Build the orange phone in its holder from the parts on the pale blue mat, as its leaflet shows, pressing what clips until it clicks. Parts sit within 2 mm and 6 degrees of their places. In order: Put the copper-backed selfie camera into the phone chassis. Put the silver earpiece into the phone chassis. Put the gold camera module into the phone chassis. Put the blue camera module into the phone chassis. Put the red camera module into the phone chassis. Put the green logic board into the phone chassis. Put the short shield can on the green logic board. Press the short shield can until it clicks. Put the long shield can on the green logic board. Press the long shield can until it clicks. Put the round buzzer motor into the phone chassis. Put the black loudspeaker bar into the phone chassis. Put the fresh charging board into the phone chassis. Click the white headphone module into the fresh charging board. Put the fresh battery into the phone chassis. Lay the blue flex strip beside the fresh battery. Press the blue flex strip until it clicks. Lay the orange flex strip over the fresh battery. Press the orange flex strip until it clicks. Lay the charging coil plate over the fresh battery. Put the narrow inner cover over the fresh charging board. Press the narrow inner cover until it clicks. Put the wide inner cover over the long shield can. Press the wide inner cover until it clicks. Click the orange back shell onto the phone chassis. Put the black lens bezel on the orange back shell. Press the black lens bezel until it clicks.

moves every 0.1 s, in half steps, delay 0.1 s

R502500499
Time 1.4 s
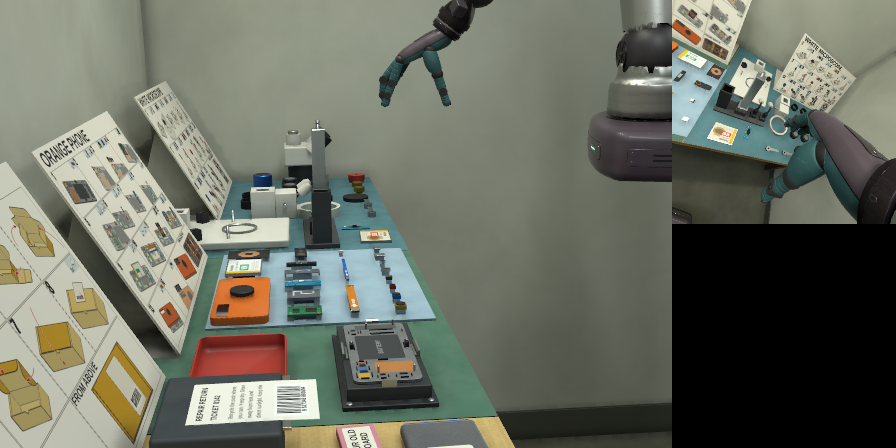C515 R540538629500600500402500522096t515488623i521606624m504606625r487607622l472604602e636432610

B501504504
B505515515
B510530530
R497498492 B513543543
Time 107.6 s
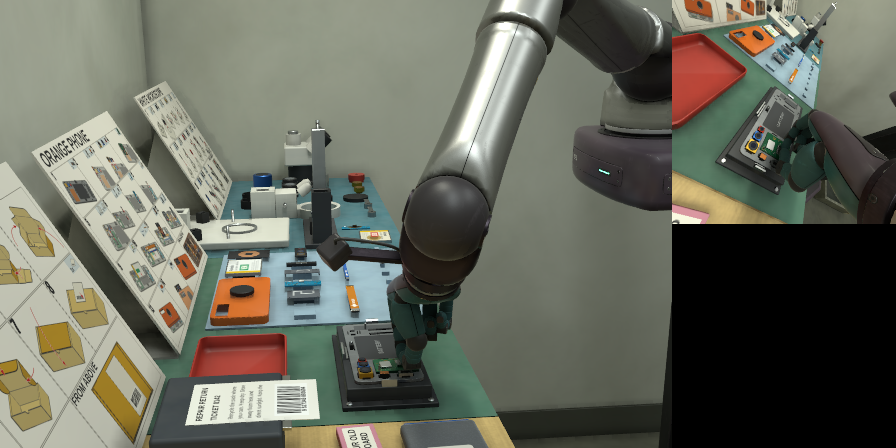C515 R521593452499600505492495600000t517540606i519551607m506544572r490540564l479539558e561490483

Rm500500497r500500497l501500498
Rm500500497r500500497l500500498
Rm500500497r500500497l500500498
R501506502m500500497l500500498
R501510502m500500497r500501497l500501498
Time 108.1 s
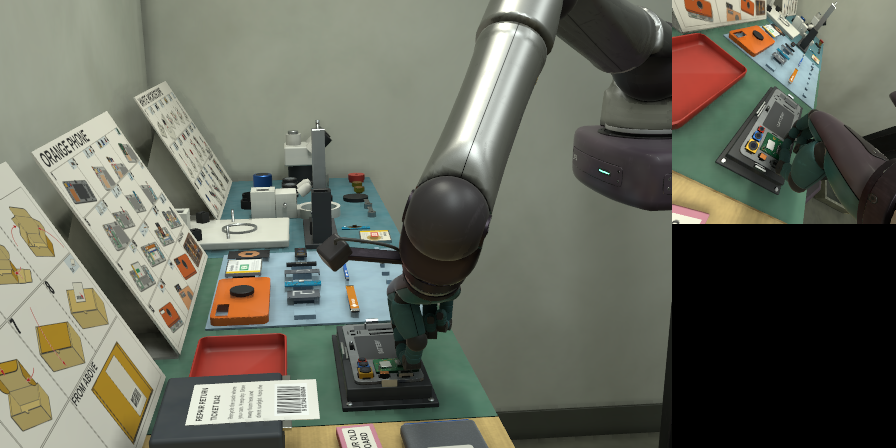C515 R521593452499600505492495600000t517540606i519551607m507544568r490540560l479539555e561490483

R501516504m500500497l500501498
R503522503
R503526503m500501498r499501499l500501499
R503526503l500501499
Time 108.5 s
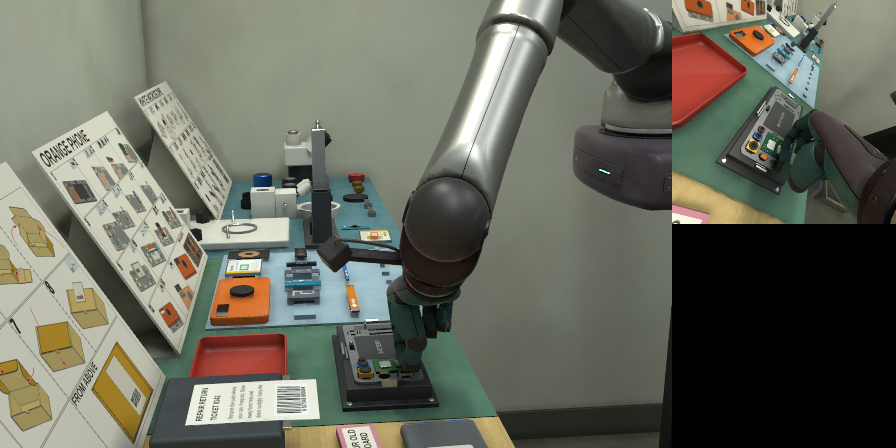C515 R520594452499600505492495600000t517540605i519551606m507544564r491541557l479540552e561491483

R501526504r499501499
Rr500501499l500501499
R501522504r500502499
R501518504
R501510504
R501504504
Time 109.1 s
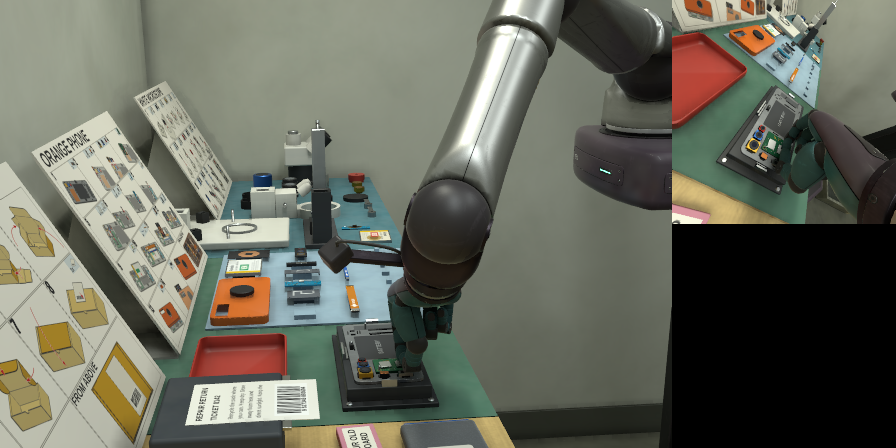C515 R521594451498600505492495600000t517540604i520551605m507545563r490543556l478542551e561491483

R501500504
R501498504
hold
hold
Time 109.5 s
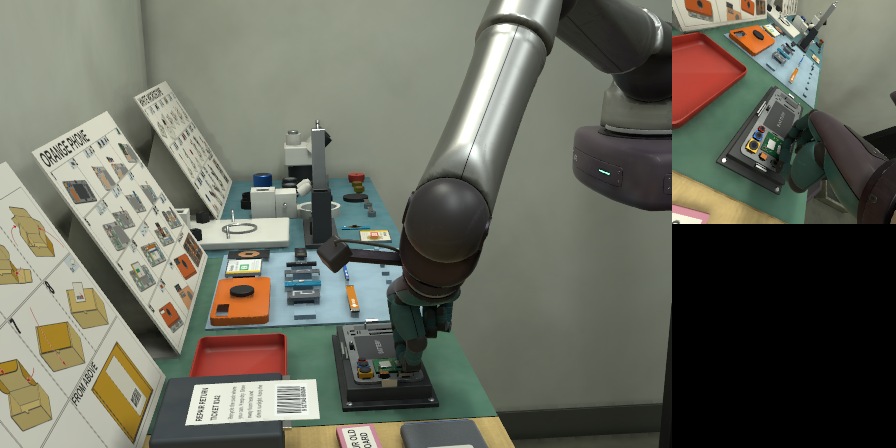C515 R520594452499600505492495600000t517540605i519550606m507545563r490543556l478542551e560490483

hold
R503494503t501504498i501496498m500500501r500499501l500500501
R503490508t501499500i500503500m500499505r500498503l501498502
R501484521t501493501i499510501m500499510r500497508l501499505
R502480540t500491502i498512501m499500508r500499505l501498505
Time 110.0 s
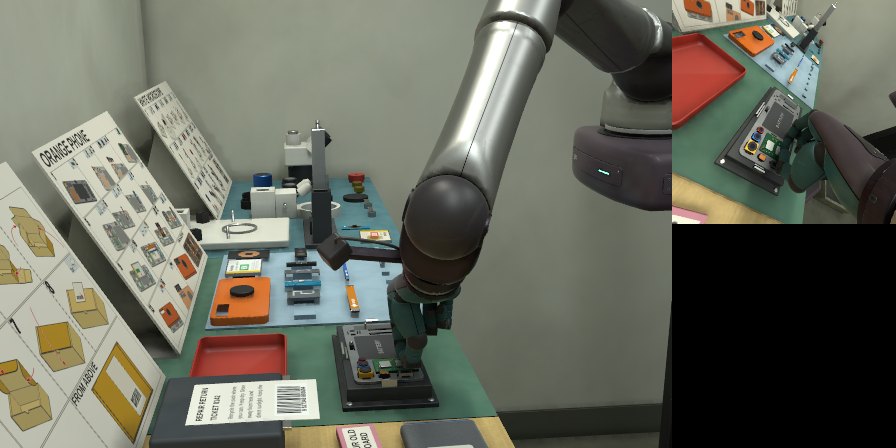C515 R521593452499600505492495600000t517539605i520552607m507544566r490542558l478541552e560490483

R501480568t500492501m499500506r500499503e495446534
R502482593497500499500t500496500r500500502e493434545
R502486621m500500502l500500502e492428558
R503492642r500500502l500500502e491430567
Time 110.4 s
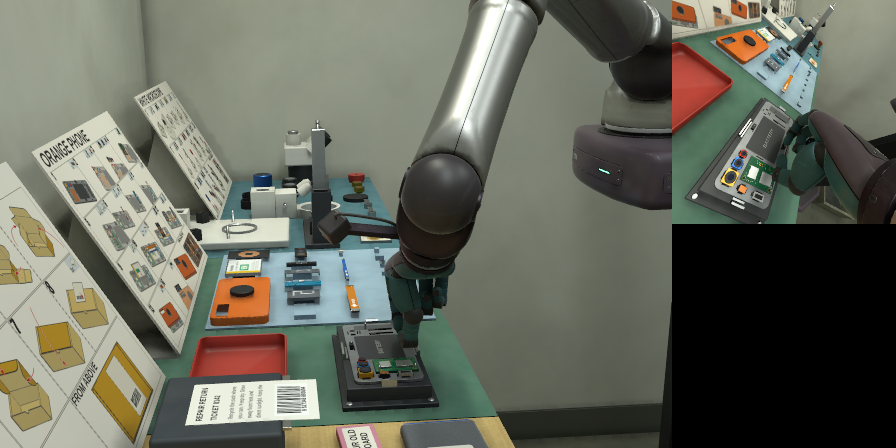C515 R521590462499600505492495600007t518531607i518562608m506544573r490540563l479540556e560481489

R502496655r500500502e492434571
R502498657498500501500r500500502l500500501e495440572
R502498657497500499500l500500501e497446572
R503498659
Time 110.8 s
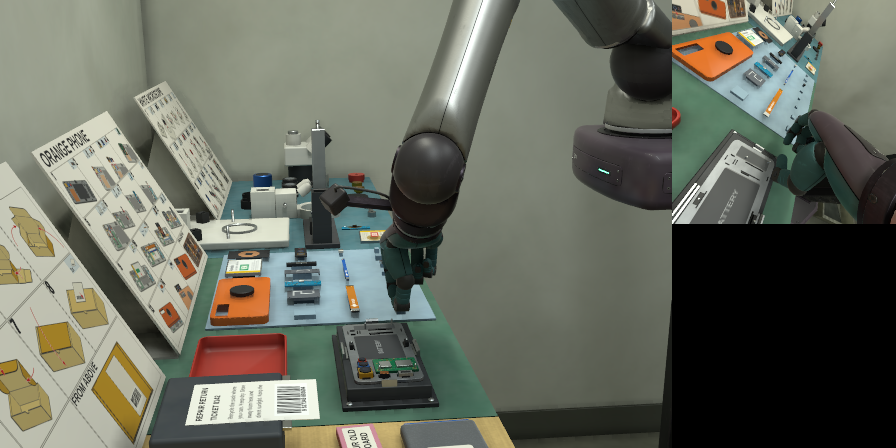C515 R521589491499600503492497600007t518531606i518563608m506544574r490540565l478540559e558468501

R503498659497500499500
R503498659
R503498659
R502498657e499474560
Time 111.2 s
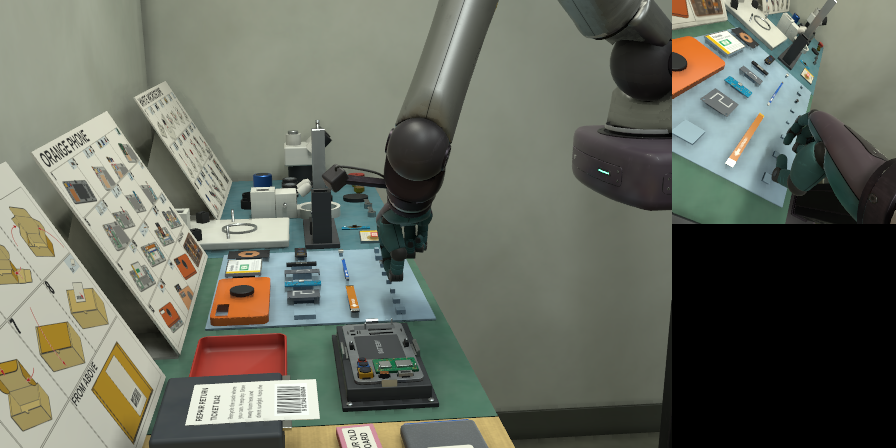C515 R521589519500600502492498600008t518531606i518563608m506544574r490540566l478540559e558460515

R504500654498500501500e499478556
R503502648e498484552
R503508631e492494548
R504514609e487504539
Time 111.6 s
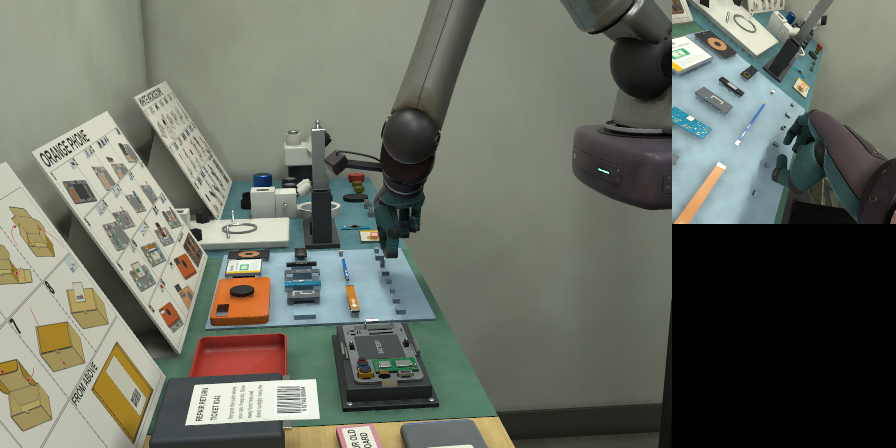C515 R521590546500600500491500600008t518531606i518563608m506544574r490540566l478540559e558456525

R501518578500500500500e484510525
R503518554e484514514
R500516530e486514503
R502514512
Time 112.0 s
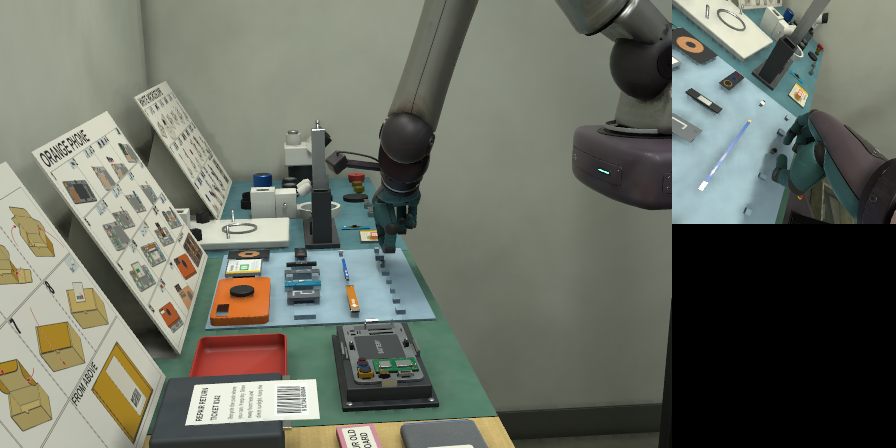C515 R521593560500600500491500600008t518531606i518563608m506544574r490540566l478540559e555457531

hold
hold
R501500502
hold
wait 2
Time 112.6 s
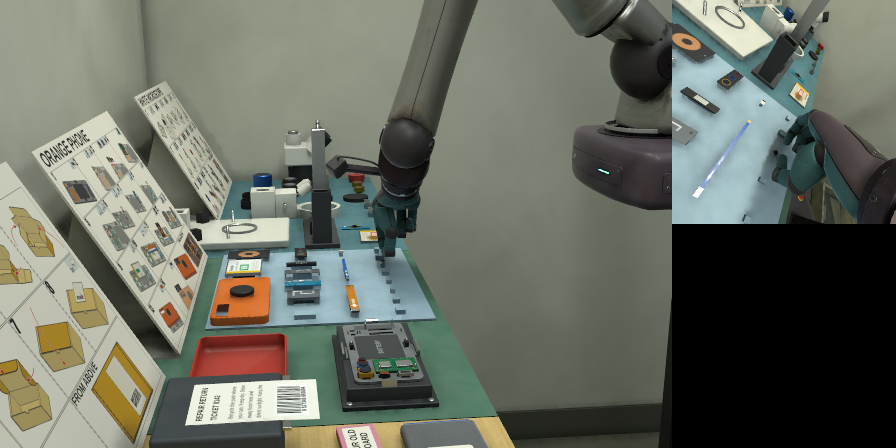C515 R521594560500600500491500600008t518531606i518563608m506544574r490540566l478540559e554459531

hold
hold
R502500499
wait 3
R500502500
R500504500
R497510499
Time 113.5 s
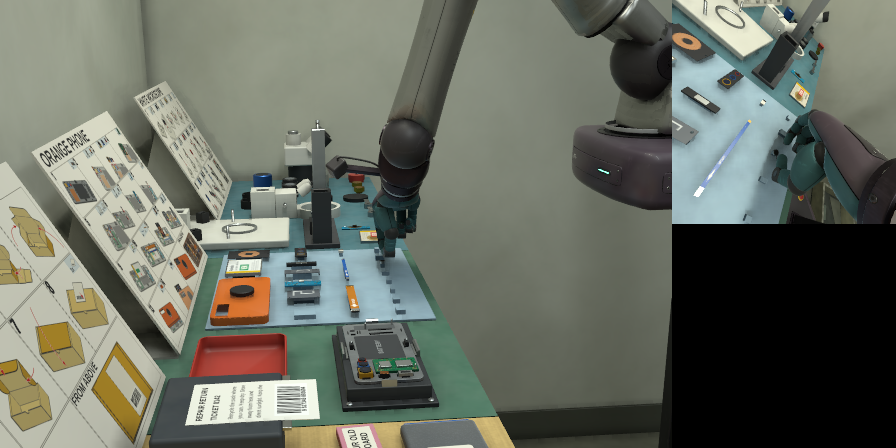C515 R521595560500600500491500600008t518531606i518563608m506544574r490540566l478540559e554459531

R497512499
R498514501498502501500
R498512501
R501508502
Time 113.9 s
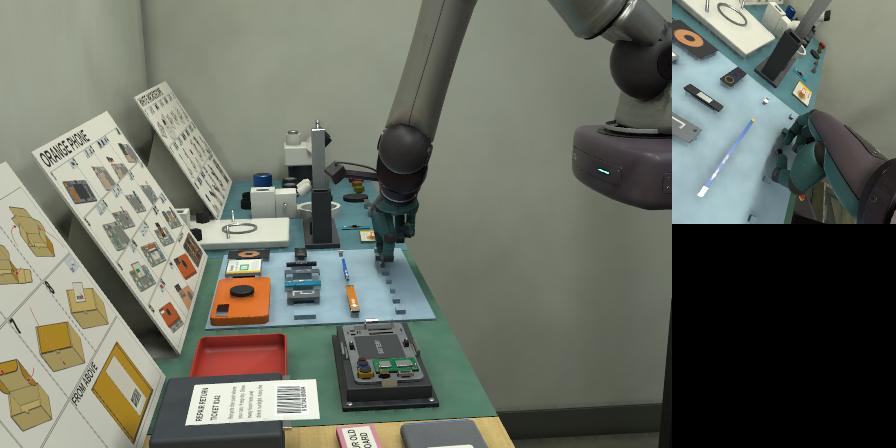C515 R521597560500600500492500600008t518531606i518563608m506544574r490540566l478540559e552461530

R501506502
hold
hold
hold
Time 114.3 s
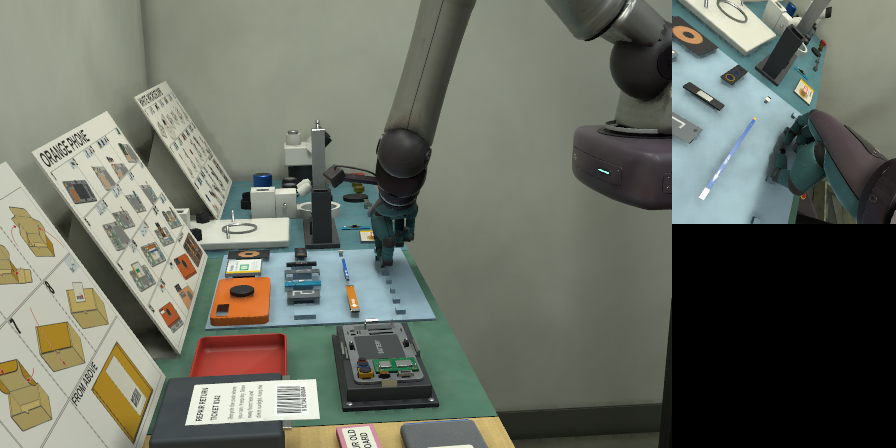C515 R520598560500600500492500600008t518531606i518563608m506544574r490540566l478540559e551462530

Rt500505500i501495500
hold
Ri501495500
Ri500495500
Rt500501500i500495500
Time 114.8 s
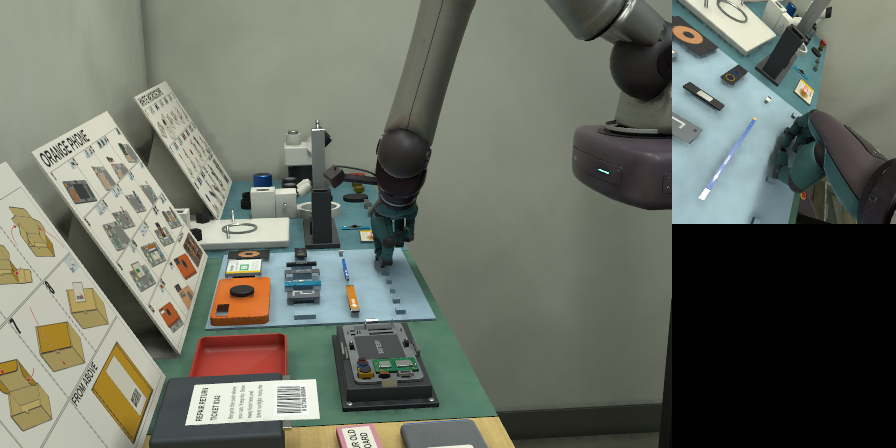C515 R520598560500600500492500600002t518535606i519559608m506544574r490540566l478540559e551462530

Rt500501500i500495500
Rt500499499i500499499
Rt500500499i500499498m500500497r500500498l501500498
Rt500503498i501497498r500500497
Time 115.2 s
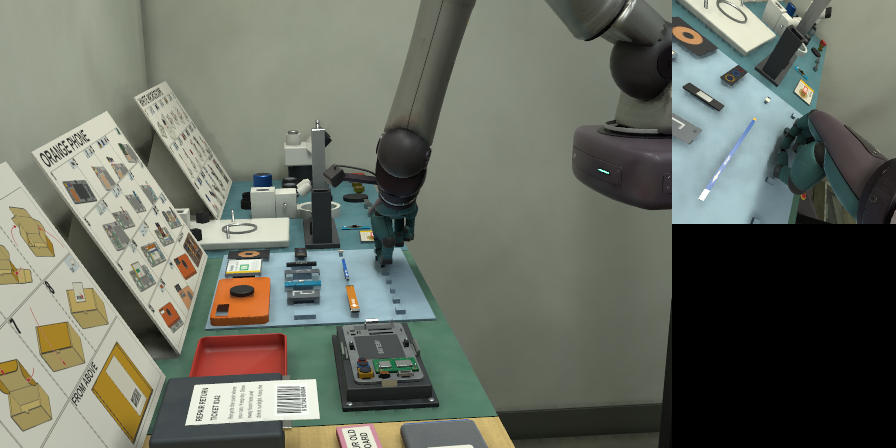C515 R520598560500600500492500600000t518535607i519555609m506544574r490540566l478540559e551462530

Rt500503499m500500497l501500497
Rm500500497r500500497
R502498499i500497499
R502494499m500500498r500501498l500500499
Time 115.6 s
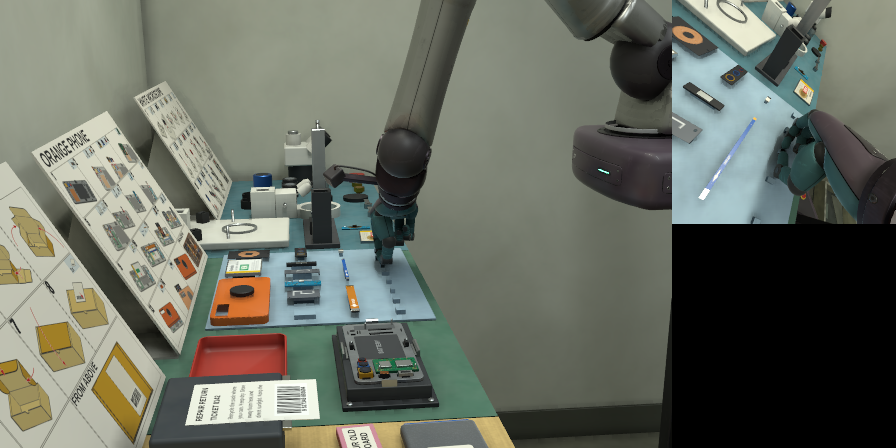C515 R520598560500600500492500600000t518535606i519555608m506544570r490540563l479540556e551462530

R503488501
R501480502
R500470496
R499464485
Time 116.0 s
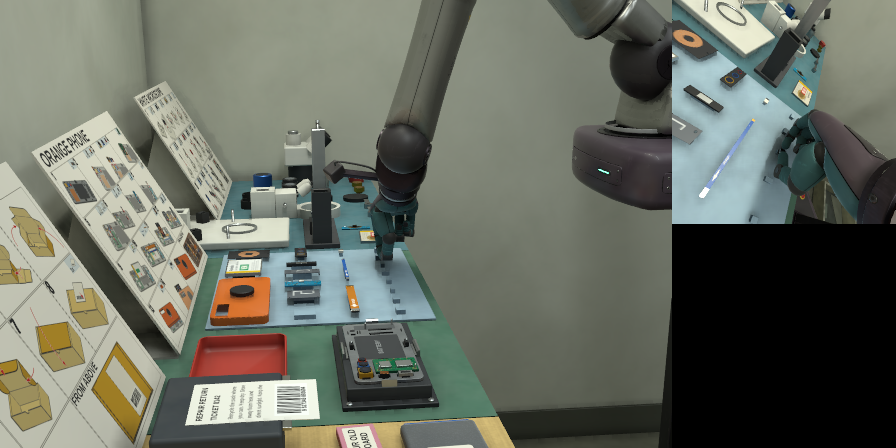C515 R520596560500600500492500600000t517535606i519555608m506544569r490541561l479540555e552461531

R496464465
R493466445
R487474418
R484480397e508500463
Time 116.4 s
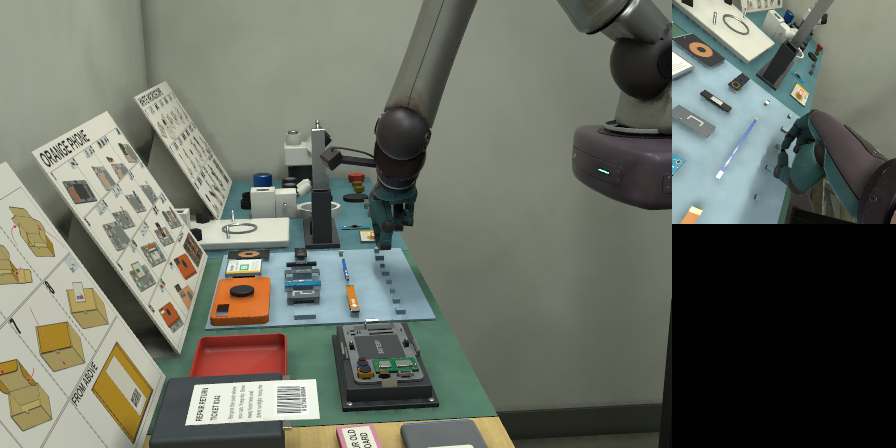C515 R519590553500600500492500600000t517535606i519555608m506544569r490541561l479540555e556456531

R480490377e502512452
R480494365e495522446
R479498356e491528446
R478498355e490534444
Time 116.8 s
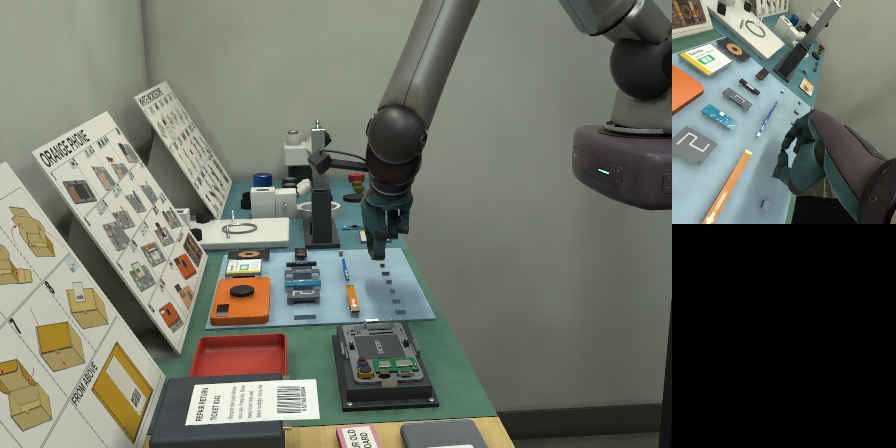C515 R515588531500600500492500600000t517535606i519555608m506544569r490541561l479540555e557457523

R478500355e489540442
R477500357e491544440
R478500359e491548440
R480500365e491554440
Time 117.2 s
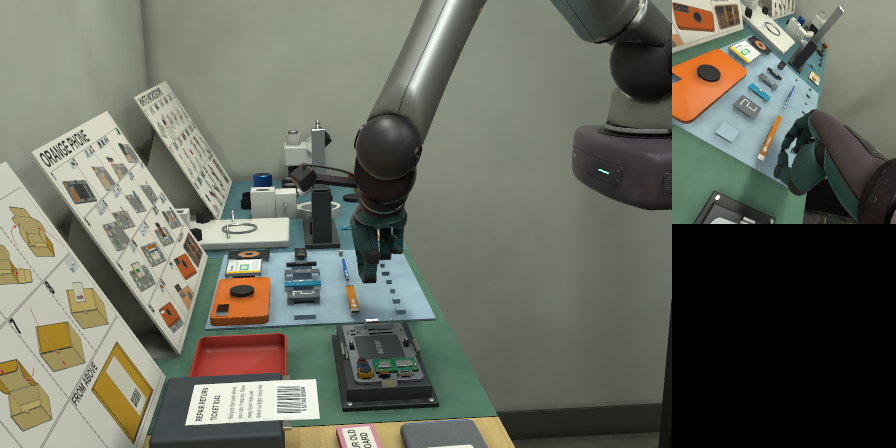C515 R511588507500600500492500600000t517535606i519555608m506544569r490541561l479540555e555464513

R483504378e492556443
R485508397e494554449
R488512421
R492512443
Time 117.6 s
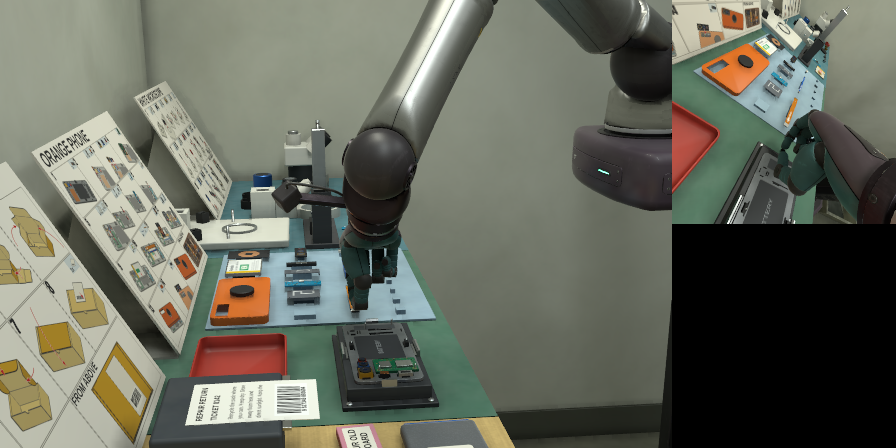C515 R507589483500600500492500600000t517535606i519555608m506544569r490541561l479540555e554473503

R495510468
R499508485
hold
hold
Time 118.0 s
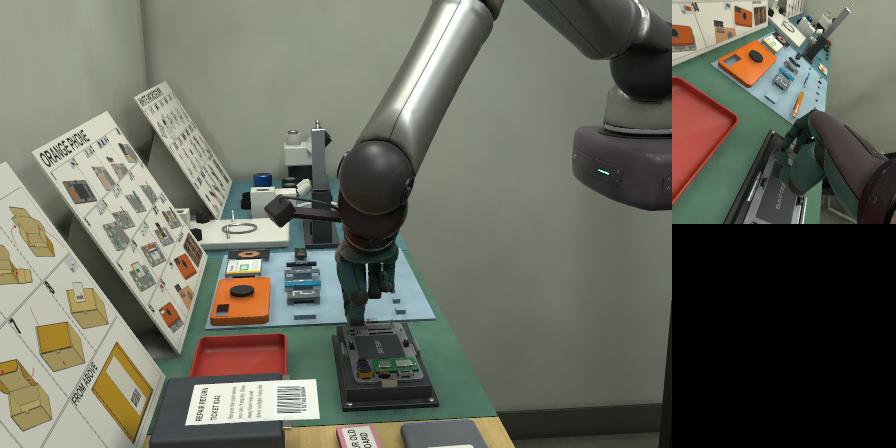C515 R506591477500600500492500600000t517535606i519555608m506544569r490541561l479540555e553479499

R501500502
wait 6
R503496503
hold
hold
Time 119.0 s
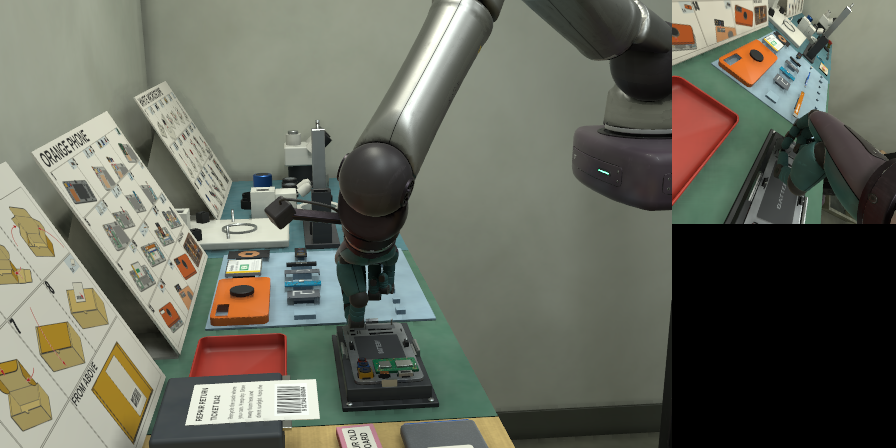C515 R506591477500600500492500600000t517535606i519555608m506544569r490541561l479540555e553479499

hold
R501500502
R501504502502500499500
R503506501
R503508501
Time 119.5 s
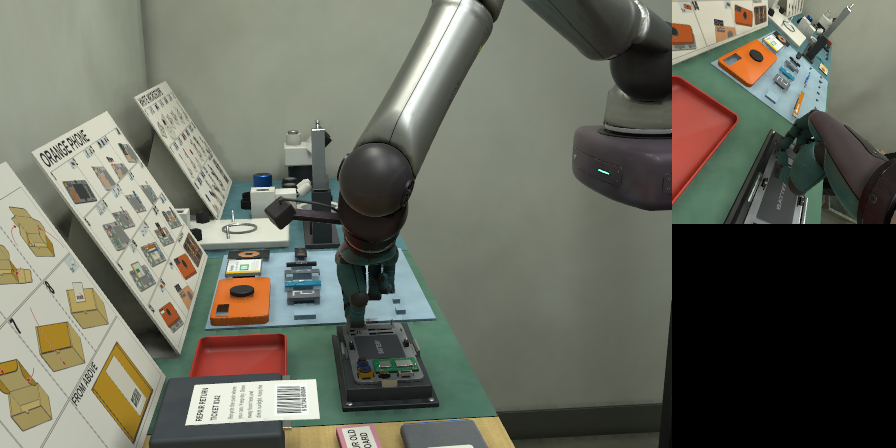C515 R506592477500600500492500600000t517535606i519555608m506544569r490541561l479540555e553479499

R503508501502500499500
R503508501
R503506501
R501504502
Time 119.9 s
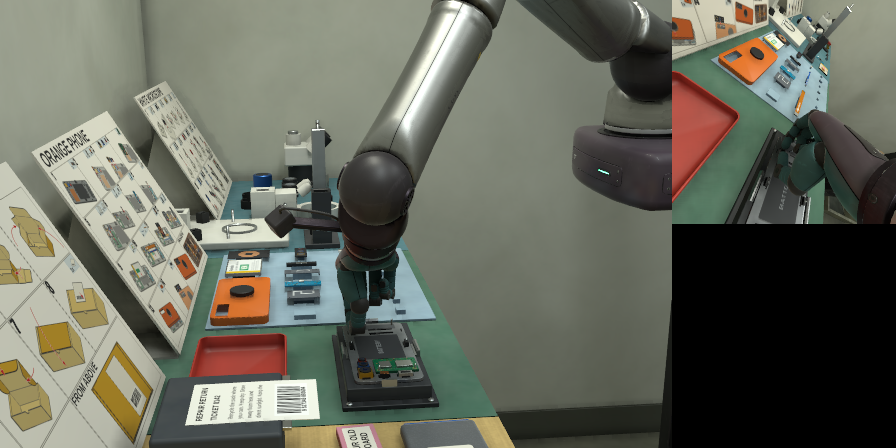C515 R507593477500600501492499600000t517535606i519555608m506544569r490541561l479540555e553481498

hold
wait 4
Rt500501499i500499499
Rt501500500i500499500
Rt500498500i500502500
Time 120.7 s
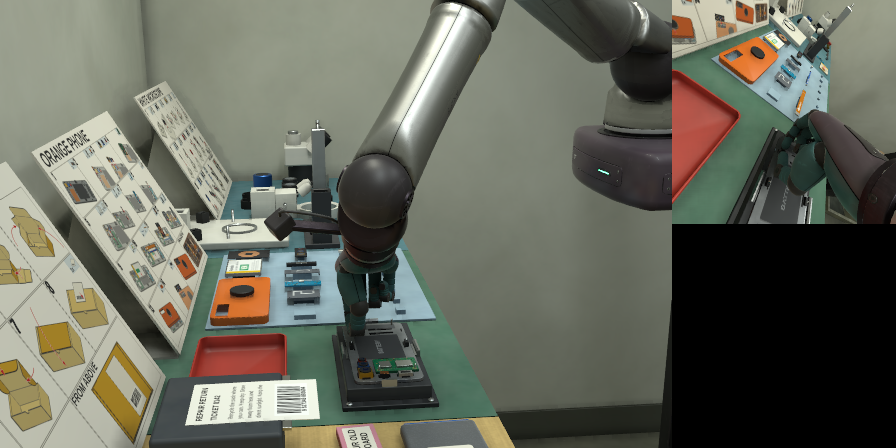C515 R506594477500600501492499600000t517535606i519555608m506544569r490541561l479540555e552481498

Rt500495501i499505500
Ri499508500m500500501r500500501
Rt500499500m500500502r500500502l500500502
Rm500499503l500499502
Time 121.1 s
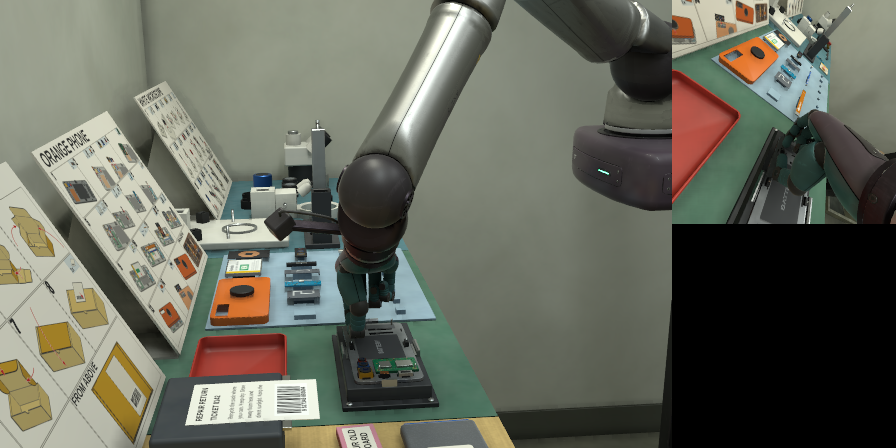C515 R506594477500600501492499600006t518531607i518559608m506544569r490541561l479540555e552481498

Rm500499503r500500502l500499502
Rm500500502r500500502l500500502
R503494503m500500502
R503488508m500500502r500500502l500500502
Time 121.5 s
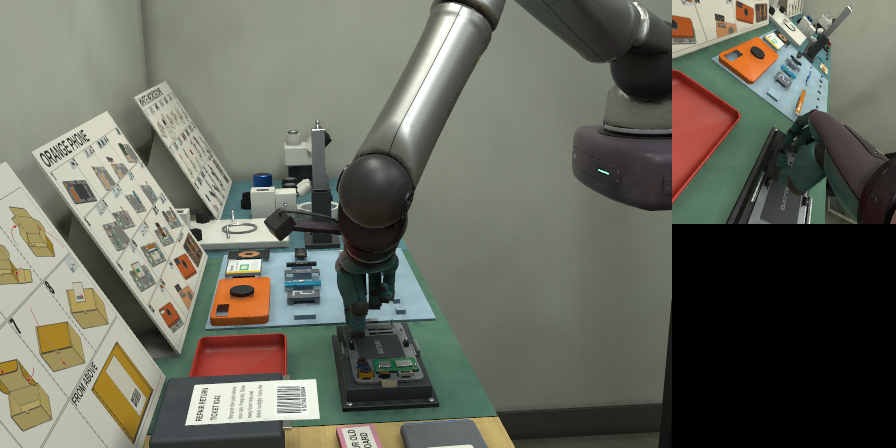C515 R506594477500600501492499600006t518532606i518563608m506543572r490541564l478539558e552481498

R502482518m500500502
R503480537r500499501
R508480561
R509482588e504450541
